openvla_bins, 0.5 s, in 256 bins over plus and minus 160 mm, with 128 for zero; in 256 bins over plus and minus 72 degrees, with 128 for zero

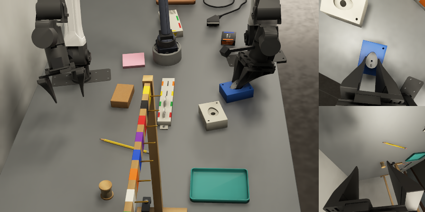R -255 -28 1502, 22 97 13, 97 -23 6, 75. L 240 -74 1648, -21 82 52, -32 -57 76, 30. Camera 1046, -5 -77 -63

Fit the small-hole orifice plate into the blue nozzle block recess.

128 128 128 128 128 128 255 126 129 128 128 128 128 151
